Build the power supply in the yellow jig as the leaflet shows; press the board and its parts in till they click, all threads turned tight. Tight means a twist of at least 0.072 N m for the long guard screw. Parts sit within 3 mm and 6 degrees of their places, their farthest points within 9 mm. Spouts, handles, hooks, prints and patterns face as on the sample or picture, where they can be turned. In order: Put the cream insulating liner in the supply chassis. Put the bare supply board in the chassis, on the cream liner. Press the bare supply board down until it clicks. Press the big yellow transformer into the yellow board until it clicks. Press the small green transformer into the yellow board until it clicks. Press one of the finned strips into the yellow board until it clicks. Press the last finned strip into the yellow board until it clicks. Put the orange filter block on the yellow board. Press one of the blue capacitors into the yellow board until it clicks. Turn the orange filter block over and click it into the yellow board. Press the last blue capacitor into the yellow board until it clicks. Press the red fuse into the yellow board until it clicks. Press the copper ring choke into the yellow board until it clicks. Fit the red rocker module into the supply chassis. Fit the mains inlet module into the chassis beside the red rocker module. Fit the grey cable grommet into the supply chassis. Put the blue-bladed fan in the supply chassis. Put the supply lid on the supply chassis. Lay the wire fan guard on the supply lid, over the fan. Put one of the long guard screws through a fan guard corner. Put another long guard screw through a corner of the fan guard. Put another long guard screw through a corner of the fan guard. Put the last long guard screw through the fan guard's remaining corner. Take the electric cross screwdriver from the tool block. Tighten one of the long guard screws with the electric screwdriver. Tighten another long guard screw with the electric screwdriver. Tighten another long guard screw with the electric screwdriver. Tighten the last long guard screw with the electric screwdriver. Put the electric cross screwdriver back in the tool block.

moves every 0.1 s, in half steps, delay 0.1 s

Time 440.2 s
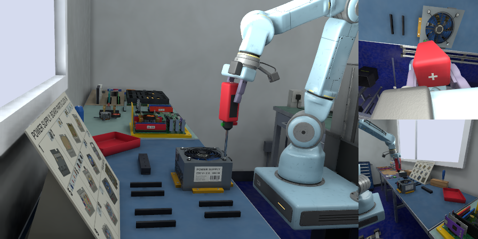C512 R537541488479597490455500589041e621468521

hold
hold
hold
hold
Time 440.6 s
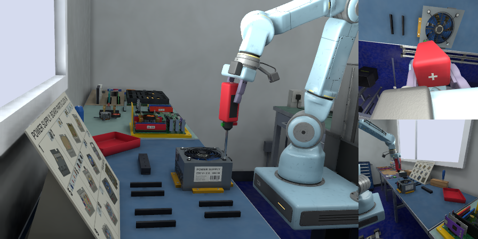C512 R537542488479597490455500589041e621468521

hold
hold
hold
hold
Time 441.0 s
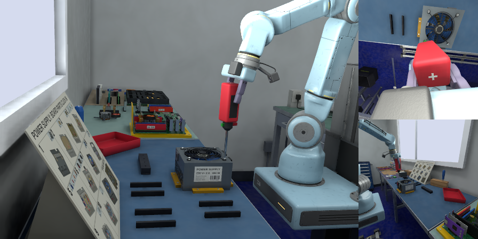C512 R537542488479597490455500589041e621468521

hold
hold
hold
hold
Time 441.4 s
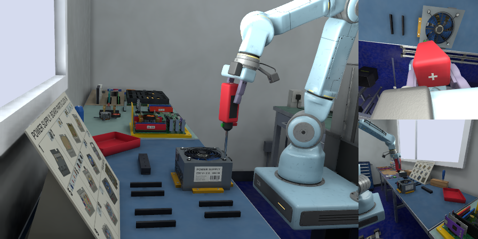C512 R537542488479597490455500589041e621468521

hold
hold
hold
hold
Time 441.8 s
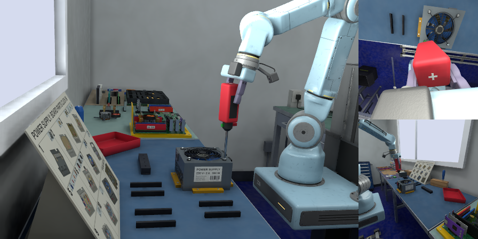C512 R537542488480597489453500588041e620468521

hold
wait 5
R499512503
R499506503498502501500
R499502503500500500500
